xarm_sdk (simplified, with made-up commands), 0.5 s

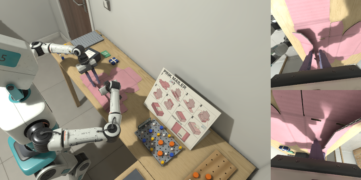R 515 20 20, 4 66 -75, -100 3 -2, 0. L 492 71 48, 3 -48 -87, 100 -4 6, 32. Base. Camera 123 -796 1125, 40 47 -79, 76 -65 0
right.set_servo_cartesian([514.9, 20.1, 19.5, -178.1, 41.6, -90.2])
right.set_gripper_position(0)
left.set_servo_cartesian([491.7, 70.8, 48.2, 176.1, 28.8, 86.0])
left.set_gripper_position(212)
base.move(0.0, 0.0, 0.0)

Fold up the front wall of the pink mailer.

right.set_servo_cartesian([511.5, 19.5, 1.8, -180.0, 40.1, -91.0])
left.set_servo_cartesian([501.9, 73.6, 23.3, 175.3, 27.7, 86.2])
left.set_gripper_position(197)
base.move(0.2, -0.1, 0.0)
